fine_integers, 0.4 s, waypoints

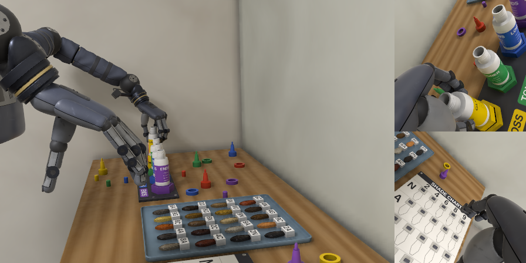R 406 -315 238, 0 0 -100, 96 30 0, 96, tips 15 -12 123, 21 106 124, 4 106 125, -13 107 122, -28 104 102. L 355 579 113, 0 0 -100, -89 45 0, 33, tips 15 -21 124, 24 -70 125, 6 -70 125, -10 -43 56, -22 -42 51. Base. Camera 573 -849 395, -5 98 -18, 100 4 -5
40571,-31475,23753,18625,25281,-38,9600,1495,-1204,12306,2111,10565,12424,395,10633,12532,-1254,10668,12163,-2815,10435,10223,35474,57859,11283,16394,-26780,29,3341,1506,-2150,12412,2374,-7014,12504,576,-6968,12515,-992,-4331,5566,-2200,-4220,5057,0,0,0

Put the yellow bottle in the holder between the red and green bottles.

40578,-31474,23752,18627,25281,-38,9600,1492,-1200,12307,2113,10562,12425,393,10631,12533,-1256,10666,12164,-2816,10434,10224,35510,57815,10311,16296,-26840,37,1861,1664,-4317,11870,2242,-5895,12225,629,-5744,12114,-1022,-4269,5590,-2165,-4220,5049,0,0,0
